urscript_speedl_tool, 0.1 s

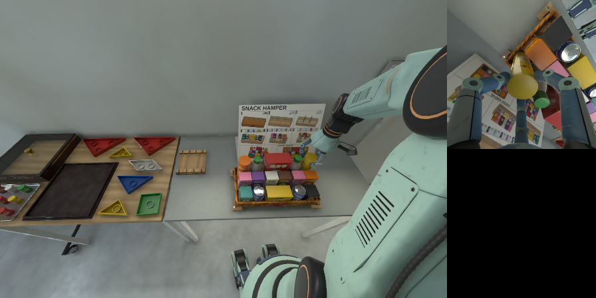R 374 520 369, -1 100 -1, -96 -1 -29, 44, tips 0 -30 146, 28 15 146, -25 14 146. Base. Camera 1490, 0 78 63, 100 0 0

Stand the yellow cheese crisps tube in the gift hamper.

speedl(in_tool([-0.001, -0.001, 0.020, 0.00, 0.00, 0.00]), a=5)
rq_move(202)
set_thumb([0.000, 0.000, 0.000])
set_index([0.000, 0.000, 0.000])
set_middle([0.000, 0.000, 0.000])
set_base([0.000, 0.000, 0.00])
